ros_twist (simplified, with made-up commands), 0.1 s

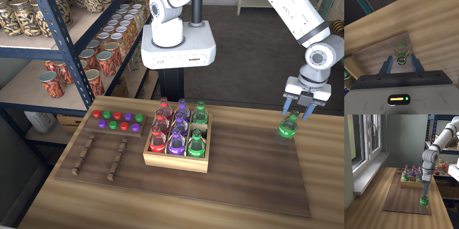R 578 394 152, 0 0 -100, 46 89 0, 50. Camera 1067 11 702, -69 -1 -73, 4 100 -5

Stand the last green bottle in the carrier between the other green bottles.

twist: {linear: {x: -0.001, y: -0.002, z: -0.005}, angular: {x: 0.00, y: 0.00, z: 0.00}}
gripper: {position: 0.010}
